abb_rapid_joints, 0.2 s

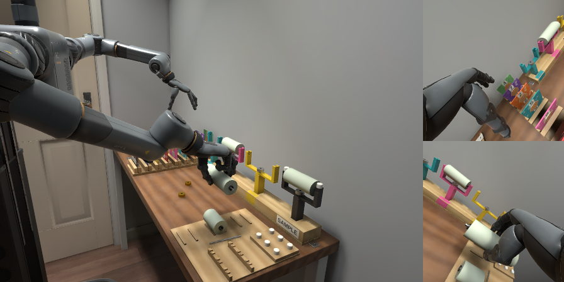R joints 17 85 -50 118 9 -27 77, 556 -295 152, 25 6 -97, 95 18 25, 38, tips 17 18 124, 26 72 125, 6 72 124, -13 42 57. L joints 61 94 -68 106 -99 44 -152, 560 290 253, 0 0 -100, -99 12 0, 96, tips 17 13 122, 29 -106 123, 6 -107 125, -18 -107 121. Torso joints 734. Base. Camera 325 -980 476, 28 92 -29, 96 -28 2
T_ROB_R: MoveAbsJ [16.6,85.4,-50.5,118.2,9.0,-26.9,76.7], vmax, fine, tool0;
T_ROB_R: g_MoveTo 37.8;
T_ROB_R: Set_thumb [16.8,17.5,123.6];
T_ROB_R: Set_index [25.8,71.8,124.6];
T_ROB_R: Set_middle [5.6,71.9,124.4];
T_ROB_R: Set_ring [-13.5,41.8,56.8];
T_ROB_L: MoveAbsJ [61.1,94.1,-67.6,106.4,-99.1,43.9,-152.1], vmax, fine, tool0;
T_ROB_L: g_MoveTo 96.0;
T_ROB_L: Set_thumb [16.9,12.6,122.0];
T_ROB_L: Set_index [29.1,-106.0,123.5];
T_ROB_L: Set_middle [5.6,-106.9,124.6];
T_ROB_L: Set_ring [-18.0,-107.0,121.0];
Set_torso [734.3];
Set_base [0.0,0.0,0.0];

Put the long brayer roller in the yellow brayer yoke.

T_ROB_R: MoveAbsJ [29.5,80.1,-56.2,114.5,18.9,-31.6,69.3], vmax, fine, tool0;
T_ROB_R: g_MoveTo 22.9;
T_ROB_R: Set_thumb [18.7,37.8,119.4];
T_ROB_R: Set_index [24.9,61.8,122.6];
T_ROB_R: Set_middle [5.6,62.0,121.5];
T_ROB_R: Set_ring [-13.2,41.1,57.3];
T_ROB_L: MoveAbsJ [61.1,94.3,-67.5,106.5,-98.8,43.9,-152.3], vmax, fine, tool0;
Set_torso [733.3];
